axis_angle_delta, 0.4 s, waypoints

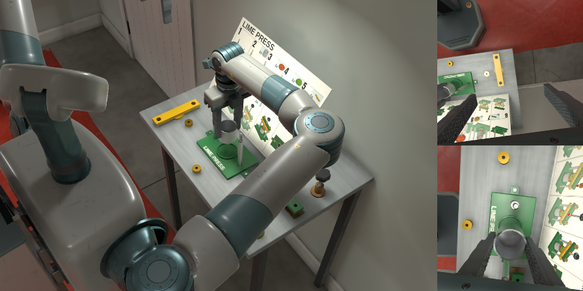R 540 151 116, 0 0 -100, 99 -13 0, 56. L 522 452 386, 0 0 -100, 9 100 0, 128. Base. Camera -43 -534 1078, 41 51 -76, 77 -63 -1

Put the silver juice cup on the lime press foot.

right position: 0.0 0.1 -4.3; rotation: -0.71 -0.67 0.20 0.5; gripper: 4.6
left position: -0.1 0.0 0.0; rotation: -0.09 -0.17 0.98 0.8
base: 0.0 0.0 0.0
